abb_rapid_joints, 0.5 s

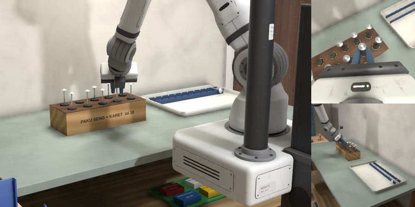R joints -24 29 127 -103 34 146, 582 97 117, 64 -31 -70, -44 -90 0, 15. Torso joints 574. Base. Camera -813 948 506, 78 -56 -26, -58 -81 0
MoveAbsJ [-23.7,29.0,126.7,-103.1,33.9,145.7], vmax, fine, tool0;
g_MoveTo 15.2;
Set_torso [574.2];
Set_base [0.0,0.0,0.0];

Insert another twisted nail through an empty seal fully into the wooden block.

MoveAbsJ [-23.7,21.9,125.6,-76.4,28.4,118.0], vmax, fine, tool0;
g_MoveTo 0.3;
Set_base [0.2,0.0,0.0];
